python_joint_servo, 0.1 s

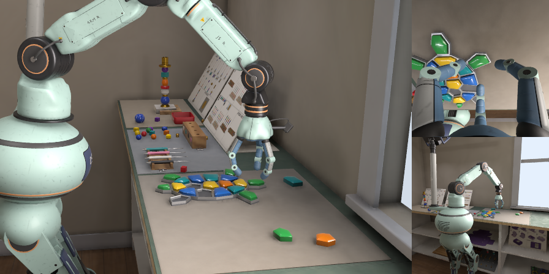R joints 27 48 82 4 46 93, 517 -264 888, -1 1 -100, -53 -85 0, 62, tips 0 -39 147, 33 19 147, -34 19 147. Torso joints 308. Base. Camera 97 -1632 1362, 20 94 -26, 98 -20 2
arm.servo_j([0.465, 0.833, 1.426, 0.063, 0.807, 1.622])
arm.gripper.move(0.062)
arm.move_thumb(0.000, -0.039, 0.147)
arm.move_index(0.033, 0.019, 0.147)
arm.move_middle(-0.034, 0.019, 0.147)
torso.move(0.308)
base.move(0.000, 0.000, 0.000)

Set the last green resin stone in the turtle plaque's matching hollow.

arm.servo_j([0.467, 0.836, 1.423, 0.065, 0.809, 1.620])
arm.move_middle(-0.034, 0.020, 0.147)
base.move(0.000, -0.003, 0.000)
